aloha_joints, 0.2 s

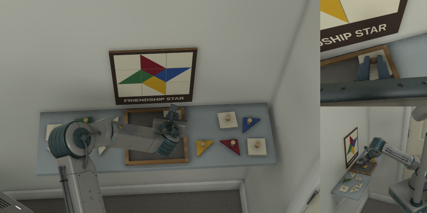R joints -59 60 -55 114 -39 -49 -116, 654 224 34, 69 37 -62, 48 -88 1, 14. Torso joints 490. Camera -99 -293 1641, 41 31 -86, 61 -79 0
[-1.029, 1.043, -0.952, 1.983, -0.684, -0.859, -2.026, 0.13, 0.490]

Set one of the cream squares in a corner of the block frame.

[-1.028, 1.046, -0.950, 1.979, -0.684, -0.856, -2.025, 0.06, 0.490]
